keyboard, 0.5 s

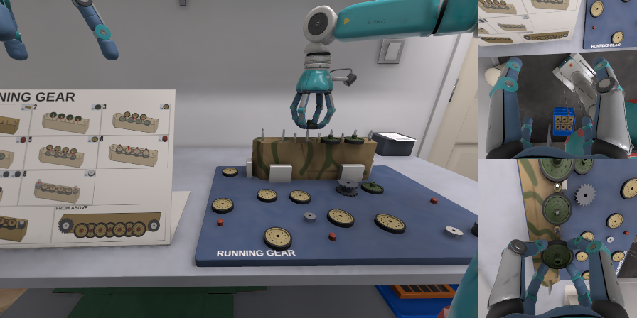R 185 97 518, 0 100 -1, -70 -1 -72, 43, tips 0 -28 123, 28 0 123, 0 29 123, -28 0 123. L -193 -35 190, 0 100 0, 73 0 68, 126, tips 0 73 123, 73 0 123, 0 -73 123, -73 0 123. Base. Head -43 21. Camera 1077, 0 36 93, 100 0 0

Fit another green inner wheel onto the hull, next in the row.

R> a1 f5 w1 x15
